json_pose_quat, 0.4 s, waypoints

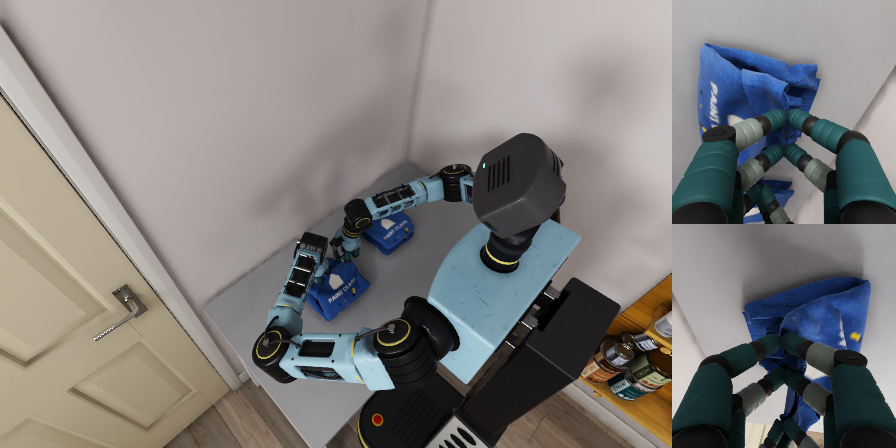R 491 -20 141, 19 12 -98, -98 10 -17, 0, tips 18 -10 129, 19 6 128, -19 5 128, -19 -5 128. L 496 100 148, 21 -12 -97, 95 24 18, 0, tips 19 10 129, 19 -5 128, -19 -7 129, -19 7 129. Base. Camera -25 480 1146, 48 -44 -76, -69 -72 -2
{"right": {"position": [0.491, -0.020, 0.141], "rotation": [0.109, -0.670, 0.734, -0.019], "gripper": 0.000, "thumb": [0.018, -0.010, 0.129], "index": [0.019, 0.006, 0.128], "middle": [-0.019, 0.005, 0.128], "ring": [-0.019, -0.005, 0.128]}, "left": {"position": [0.496, 0.100, 0.148], "rotation": [0.120, 0.615, 0.779, 0.019], "gripper": 0.000, "thumb": [0.019, 0.010, 0.129], "index": [0.019, -0.005, 0.128], "middle": [-0.019, -0.007, 0.129], "ring": [-0.019, 0.007, 0.129]}, "base": [0.000, 0.000, 0.000]}

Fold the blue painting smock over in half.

{"right": {"position": [0.519, -0.019, 0.118], "rotation": [0.121, -0.656, 0.744, -0.034], "thumb": [0.018, 0.007, 0.121], "index": [0.019, -0.018, 0.113], "middle": [-0.019, -0.018, 0.113], "ring": [-0.019, 0.018, 0.113]}, "left": {"position": [0.525, 0.102, 0.124], "rotation": [0.130, 0.582, 0.802, 0.032], "thumb": [0.018, -0.006, 0.121], "index": [0.019, 0.020, 0.112], "middle": [-0.019, 0.018, 0.113], "ring": [-0.019, -0.019, 0.112]}}
